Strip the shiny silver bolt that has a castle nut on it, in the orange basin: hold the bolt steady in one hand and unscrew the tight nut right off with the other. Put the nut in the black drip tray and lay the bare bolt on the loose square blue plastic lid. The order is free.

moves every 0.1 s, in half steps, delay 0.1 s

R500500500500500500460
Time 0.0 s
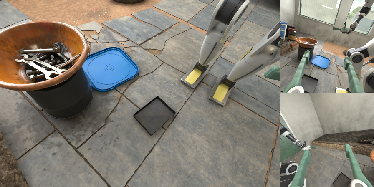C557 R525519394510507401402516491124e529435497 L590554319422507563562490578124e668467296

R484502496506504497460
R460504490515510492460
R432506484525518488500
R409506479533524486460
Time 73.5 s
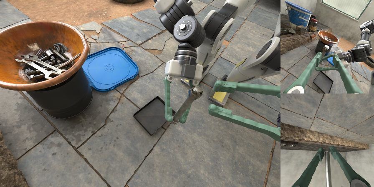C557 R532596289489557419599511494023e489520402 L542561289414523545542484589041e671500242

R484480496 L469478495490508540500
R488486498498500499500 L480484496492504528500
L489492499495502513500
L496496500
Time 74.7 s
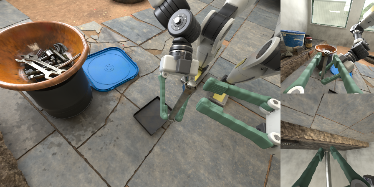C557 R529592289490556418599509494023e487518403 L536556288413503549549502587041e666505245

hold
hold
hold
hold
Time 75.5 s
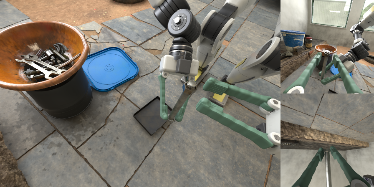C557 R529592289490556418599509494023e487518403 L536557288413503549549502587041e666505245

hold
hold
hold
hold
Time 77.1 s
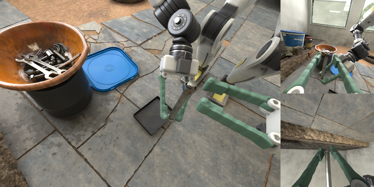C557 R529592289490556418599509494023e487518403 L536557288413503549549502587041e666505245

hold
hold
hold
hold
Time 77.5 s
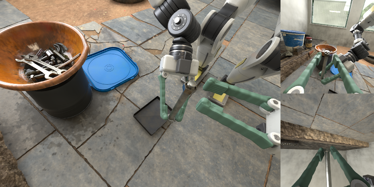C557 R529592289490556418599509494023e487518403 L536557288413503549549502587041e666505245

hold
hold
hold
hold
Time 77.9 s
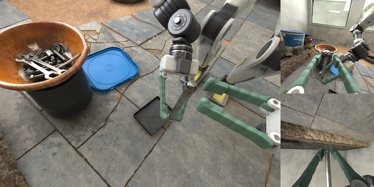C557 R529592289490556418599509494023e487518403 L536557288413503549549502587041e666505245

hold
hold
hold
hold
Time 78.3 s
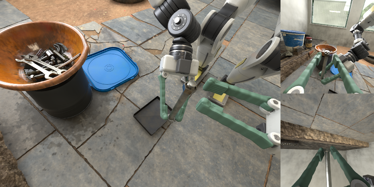C557 R529592289490556418599509494023e487518403 L536557288413503549549502587041e666505245

hold
hold
hold
hold
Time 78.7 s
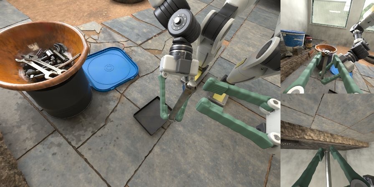C557 R529592289490556418599509494023e487518403 L536557288413503549549502587041e666505245

hold
L482502508500494504494
L464504517500490504500
L462504520500490504500
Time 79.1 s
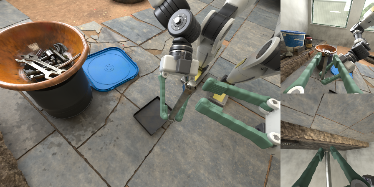C557 R529592289490556418599509494023e487518403 L535557288412502548548503588041e665507246

L471502512500492504500
L486502509
hold
L498498499500498500500
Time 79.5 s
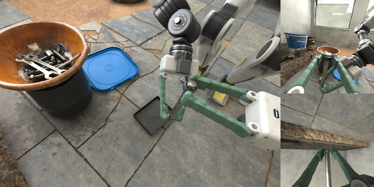C557 R529592289490556418599509494023e487518403 L528557291410500543543504590035e661511250

hold
L500500500
hold
hold
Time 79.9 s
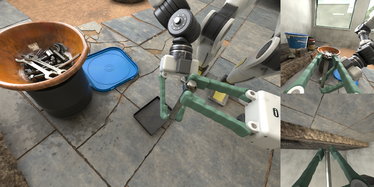C557 R529592289490556418599509494023e487518403 L528557291409500542542504591035e661511250

hold
hold
hold
hold
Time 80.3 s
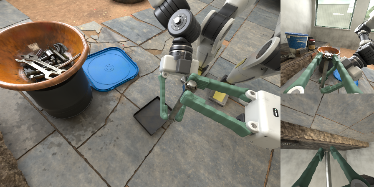C557 R529592289490556418599509494023e487518403 L528557291409500542542504591035e661511250

hold
hold
hold
hold
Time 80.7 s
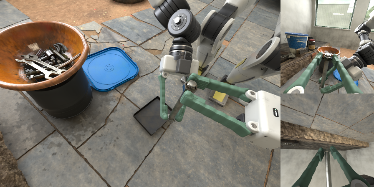C557 R529592289490556418599509494023e487518403 L528557291409500542542504591035e661511250

hold
hold
hold
hold
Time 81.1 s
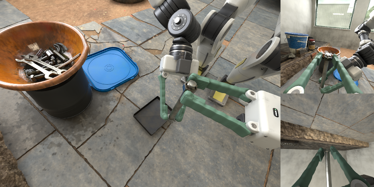C557 R529592289490556418599509494023e487518403 L528557291409500542542504591035e661511250

hold
hold
hold
hold
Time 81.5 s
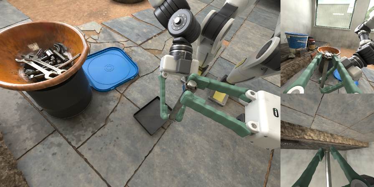C557 R529592289490556418599509494023e487518403 L528557291409500542542504591035e661511250

hold
hold
hold
hold
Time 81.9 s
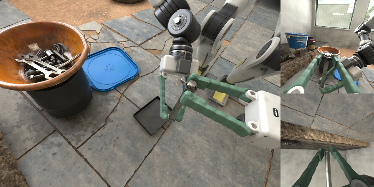C557 R529592289490556418599509494023e487518403 L528557291409500542542504591035e661511250

hold
hold
hold
hold
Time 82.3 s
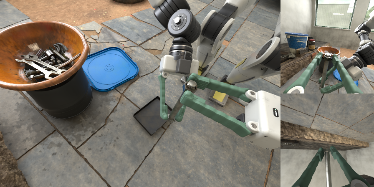C557 R529592289490556418599509494023e487518403 L528557291409500542542504591035e661511250

hold
hold
hold
hold
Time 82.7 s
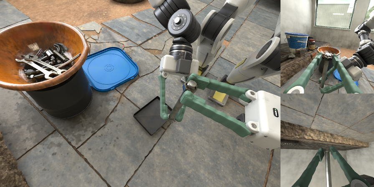C557 R529592289490556418599509494023e487518403 L528557291409500542542504591035e661511250

hold
hold
hold
hold
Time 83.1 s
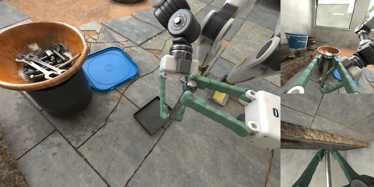C557 R529592289490556418599509494023e487518403 L528557291409500542542504591035e661511250

hold
hold
hold
hold
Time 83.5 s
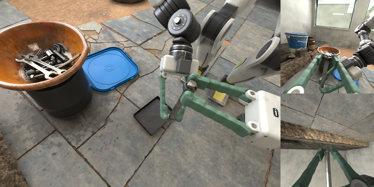C557 R529592289490556418599509494023e487518403 L528557291409500542542504591035e661511250

hold
hold
hold
hold
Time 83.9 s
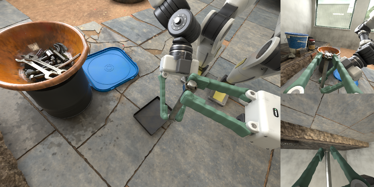C557 R529592289490556418599509494023e487518403 L528557291409500542542504591035e661511250

hold
hold
hold
hold
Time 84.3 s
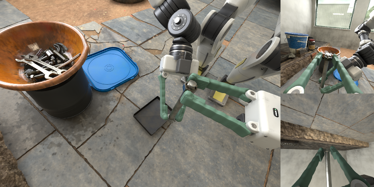C557 R529592289490556418599509494023e487518403 L528557291409500542542504591035e661511250

hold
hold
hold
hold
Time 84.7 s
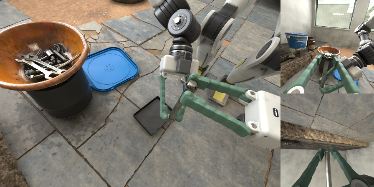C557 R529592289490556418599509494023e487518403 L528557291409500542542504591035e661511250

hold
hold
hold
hold
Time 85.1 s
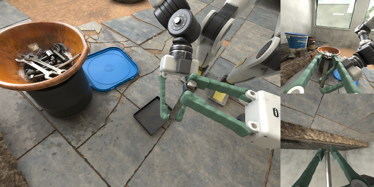C557 R529592289490556418599509494023e487518403 L528557291409500542542504591035e661511250

hold
hold
hold
hold
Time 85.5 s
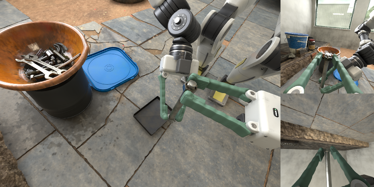C557 R529592289490556418599509494023e487518403 L528557291409500542542504591035e661511250

hold
hold
hold
hold
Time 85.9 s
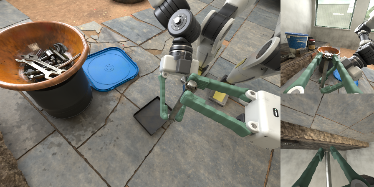C557 R529592289490556418599509494023e487518403 L528557291409500542542504591035e661511250

hold
hold
hold
hold
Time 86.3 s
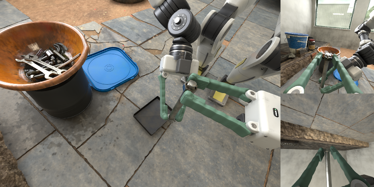C557 R529592289490556418599509494023e487518403 L528557291409500542542504591035e661511250

hold
L502500501500500500464
hold
hold
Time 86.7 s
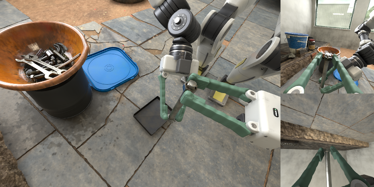C557 R529592289490556418599509494023e487518403 L529557291409500542542504591035e662511250

hold
hold
hold
hold
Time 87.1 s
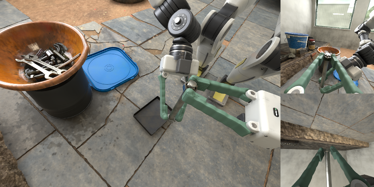C557 R529592289490556418599509494023e487518403 L529557291409500542542504591022e662511250

hold
hold
hold
R500500500500500500515
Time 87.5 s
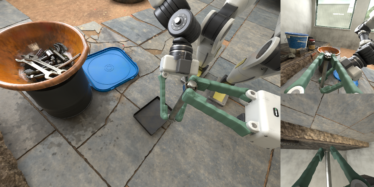C557 R529592289490556418599509494023e487518403 L529557291409500542542504591022e662511250

hold
hold
hold
hold
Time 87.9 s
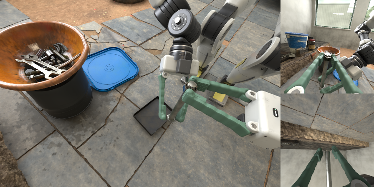C557 R529592289490556418599509494038e487518403 L529558291409500542542504591022e662511250

hold
hold
R500500500494498499500
R498500499485496499500
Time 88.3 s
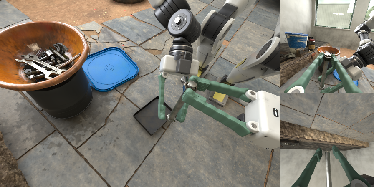C557 R529592289490556418599509494038e487518403 L529557291409500542542504591022e662511250

R498502499477494497500
R498500499471494496500
R500500500465492497500e522520510
R501500498463490496500
